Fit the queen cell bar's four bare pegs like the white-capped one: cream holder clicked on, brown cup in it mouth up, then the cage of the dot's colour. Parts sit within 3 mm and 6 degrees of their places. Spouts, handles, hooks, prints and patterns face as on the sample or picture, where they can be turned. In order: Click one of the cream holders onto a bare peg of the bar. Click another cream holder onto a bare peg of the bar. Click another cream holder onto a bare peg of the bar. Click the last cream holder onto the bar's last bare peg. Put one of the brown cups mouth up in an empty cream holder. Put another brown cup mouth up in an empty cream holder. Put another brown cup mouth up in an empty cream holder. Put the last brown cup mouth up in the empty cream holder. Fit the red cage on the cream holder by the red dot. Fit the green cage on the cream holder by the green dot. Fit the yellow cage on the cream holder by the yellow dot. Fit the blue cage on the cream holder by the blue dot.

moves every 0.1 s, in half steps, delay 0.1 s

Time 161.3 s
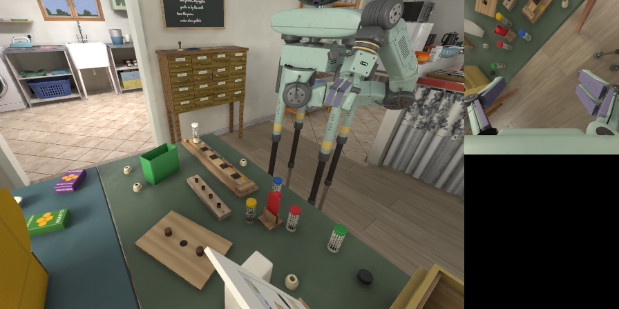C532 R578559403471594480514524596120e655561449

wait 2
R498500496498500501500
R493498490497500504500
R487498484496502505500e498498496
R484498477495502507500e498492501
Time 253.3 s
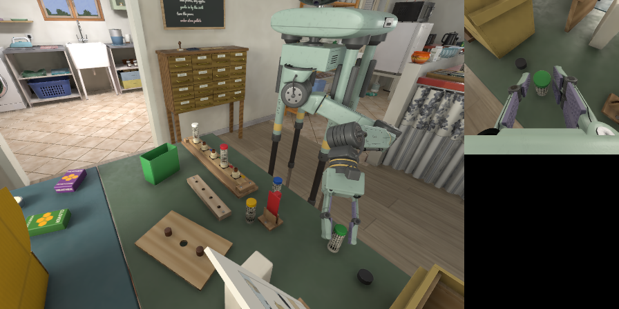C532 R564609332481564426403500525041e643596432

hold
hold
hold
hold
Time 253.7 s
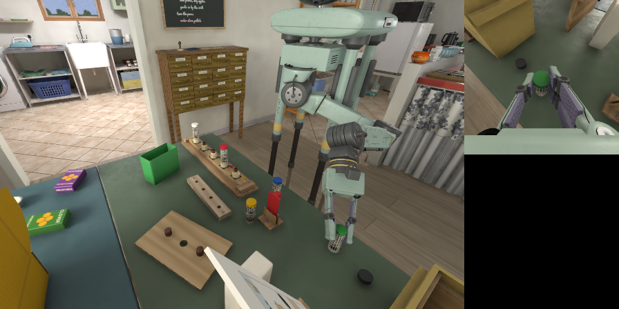C532 R564609332481564426403500525025e643596432

R500500500500500500494
R500498500
R500490500
R498478501
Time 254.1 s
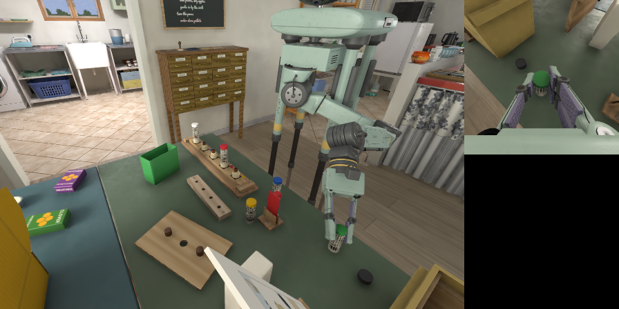C532 R564609332481564426403500525025e643596432

R497456504
R492436506
R480418515
R467412524e493438470
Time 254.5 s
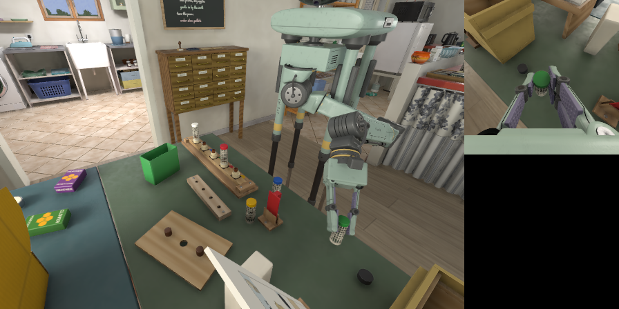C532 R563601333481564426403500525024e643591430

R448420538
R432436551
R421460561
R418478564
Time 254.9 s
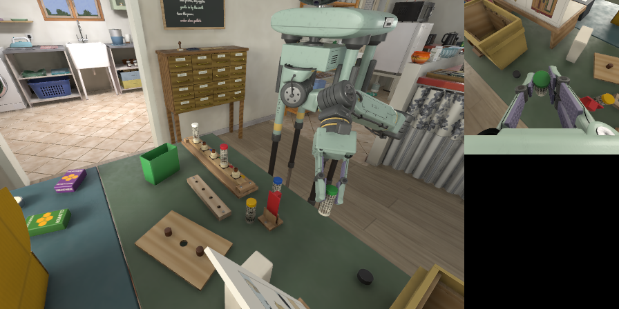C532 R553584340481564426403500525024e640579423

R417490570
R417494574
R417496579
R420494577
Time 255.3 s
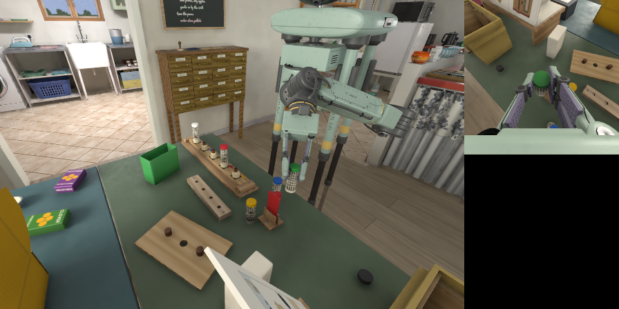C532 R536581355481564425403500525024e632573413

R425494577e435452452
R425494581e430422460
R428496582e431398470
R429496584e424378483
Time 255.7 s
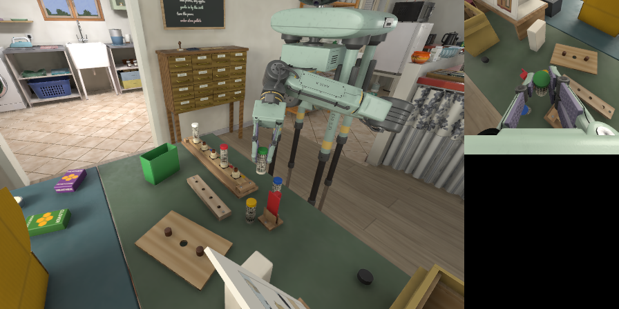C532 R520580372481564425403500525024e618562403

R430494588503500501500e415386488
R433494588e397424483
R436494589
R437494591
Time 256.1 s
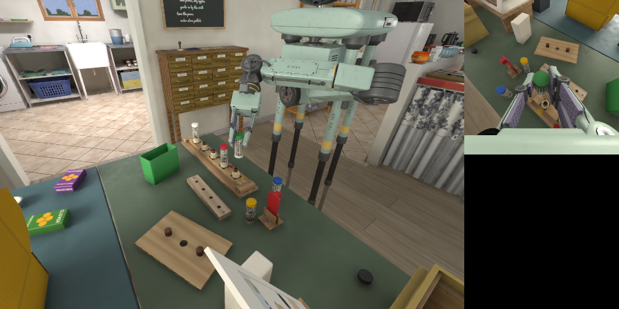C532 R505579390481564426403500524024e600540399

R441494591500500500500
R441498595
R446516591
R455534579
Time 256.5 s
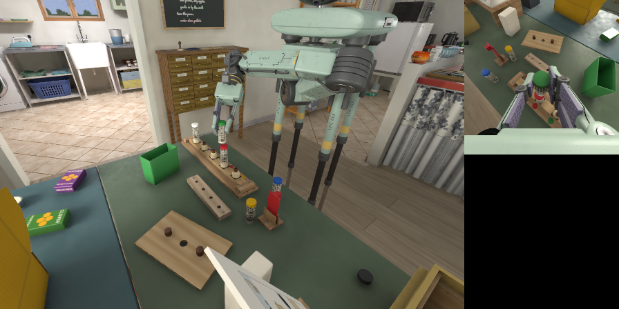C532 R491578412481564425403500524024e567530398

R469552554
R484560531
R493552513
R498534505
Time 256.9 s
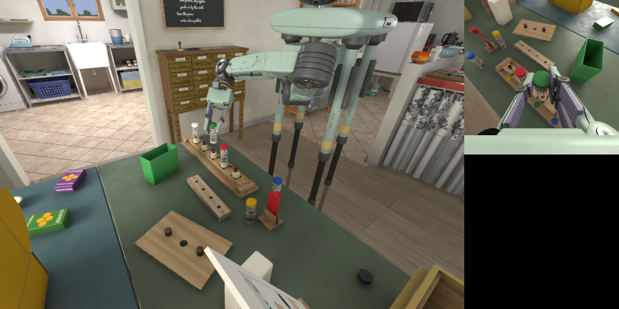C532 R486587422481564425403500524024e554531399

R501516502
hold
hold
hold
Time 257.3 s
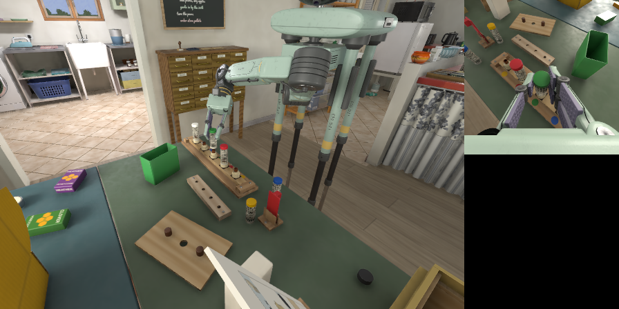C532 R485592423481564426403500525024e552533399

hold
R499508498
R501518497
R501524497
R500524500
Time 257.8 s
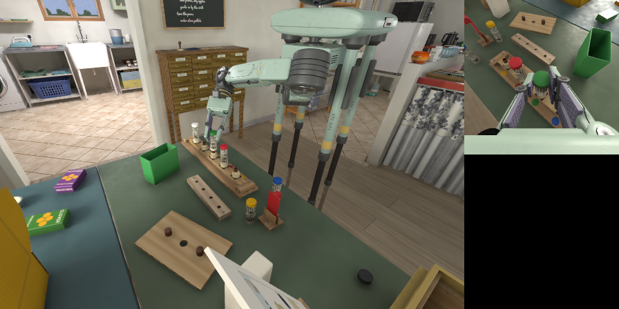C532 R485594422481564426403500525024e552534399

R500522500
R500520500
R500522500
R500524500
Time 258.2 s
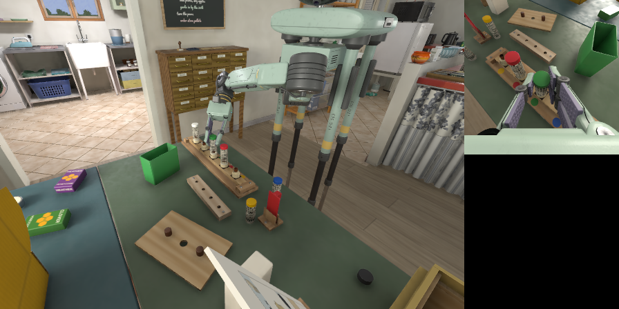C532 R485598422481564426403500525024e550535398

R500522500
hold
R499510498
R499504498
